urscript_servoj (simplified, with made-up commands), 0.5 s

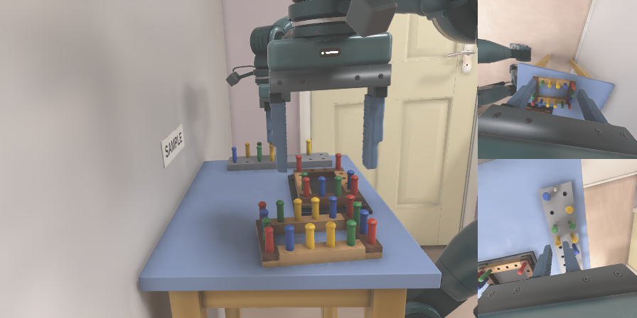R joints 103 53 -117 104 -87 72 -131, 451 -262 817, 0 0 -100, 0 -100 0, 22. L joints 103 46 -102 117 -83 84 -21, 399 168 890, 0 1 -100, 100 0 0, 80. Torso joints 305. Base. Camera 456 524 1001, 9 -95 -29, -99 -7 -7
right: servoj([1.7911, 0.9234, -2.0346, 1.8211, -1.5101, 1.2583, -2.2871])
right: rq_move(204)
left: servoj([1.8064, 0.8047, -1.7848, 2.0349, -1.4447, 1.4654, -0.3647])
left: rq_move(69)
set_torso([0.305])
set_base([0.000, 0.000, 0.0000])

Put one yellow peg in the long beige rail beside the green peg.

right: servoj([1.7380, 0.9125, -2.0474, 1.7978, -1.5491, 1.2112, -2.2867])
